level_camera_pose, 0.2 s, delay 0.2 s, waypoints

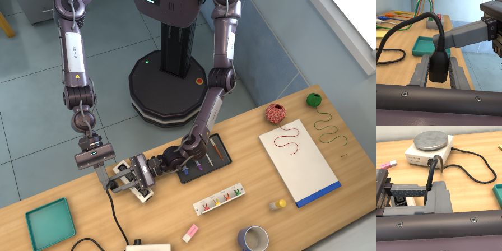R -174 870 153, 36 38 -85, -92 -1 -40, 0. L -153 898 161, -91 10 -41, -41 0 91, 29. Camera 995, 9 92 38, 100 -9 0
R457717288536538415408499460000 L462724290409510459459500591029

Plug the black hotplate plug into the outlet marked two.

R461716290539537416409500458000 L461725290410511459458500591020
